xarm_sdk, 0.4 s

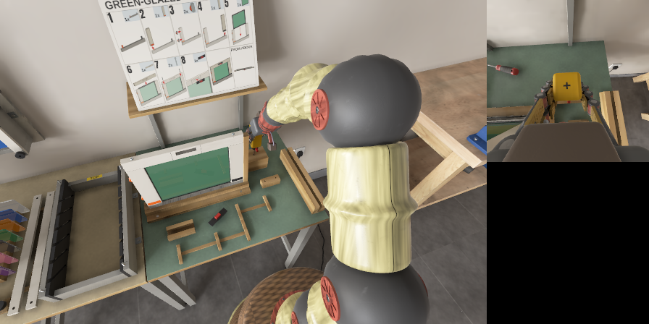R 668 -99 188, 52 0 -85, -1 -100 -1, 41. Base. Head -19 52. Camera 49 166 871, 58 -20 -79, -32 -95 0
arm.set_servo_cartesian([667.8, -99.2, 188.4, -179.6, -31.6, -0.9])
arm.set_gripper_position(265)
base.move(0.0, 0.0, 0.0)
head.move(-18.9, 51.6)

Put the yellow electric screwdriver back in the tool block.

arm.set_servo_cartesian([668.0, -99.4, 173.8, -179.7, -31.8, -0.9])
arm.set_gripper_position(205)
base.move(0.0, -0.1, 0.0)
